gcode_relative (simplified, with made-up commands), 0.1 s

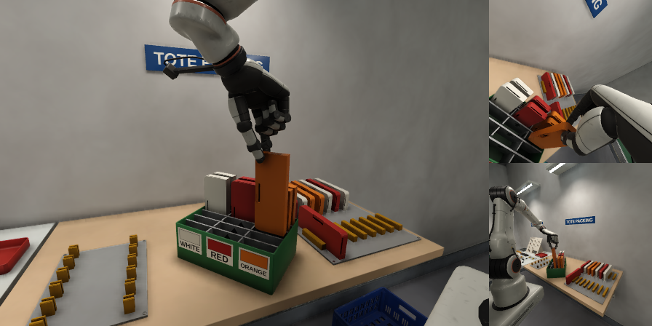R 531 22 288, -22 -15 -96, 33 -94 7, 4, tips 21 49 176, 22 84 178, 10 64 90, -14 61 80, -31 59 72. Base. Camera 146 399 395, 74 -63 -24, -64 -77 2

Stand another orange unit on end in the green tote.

G91 G1 X0.0 Y-0.2 Z-1.5 A0.0 B0.0 C0.0 S0.0
